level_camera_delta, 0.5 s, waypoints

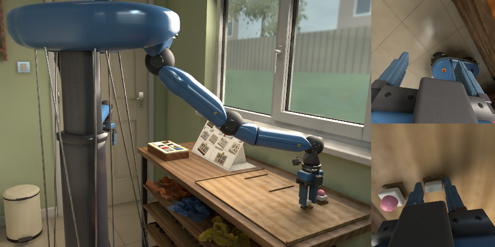R 488 508 1119, 0 100 0, -88 0 -48, 43. L -474 471 1823, 0 100 0, 94 0 -34, 94. Base. Camera 548, 0 18 98, 100 -2 0

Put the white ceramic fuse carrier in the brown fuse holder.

R500488500501500500457 B500500500
